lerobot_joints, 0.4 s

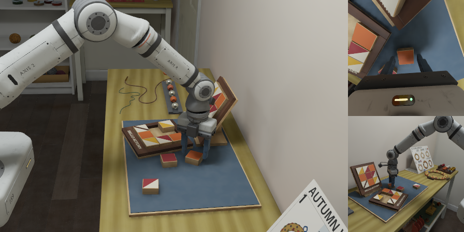R joints -21 52 81 0 48 -43, 654 225 47, 0 0 -100, 90 -44 0, 60. Torso joints 504. Base. Camera 533 -905 780, 4 88 -47, 100 -2 4
{"j1.pos": -20.7, "j2.pos": 51.7, "j3.pos": 80.7, "j4.pos": 0.0, "j5.pos": 47.7, "j6.pos": -43.4, "grip.pos": 54, "t1.pos": 504.4, "forward.pos": 0.0, "left.pos": 0.0, "turn_left.pos": 0.0}

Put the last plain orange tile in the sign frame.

{"j1.pos": -20.8, "j2.pos": 52.6, "j3.pos": 80.5, "j4.pos": 0.0, "j5.pos": 47.0, "j6.pos": -43.3, "grip.pos": 34, "t1.pos": 504.5, "forward.pos": 0.1, "left.pos": 0.0, "turn_left.pos": 0.0}
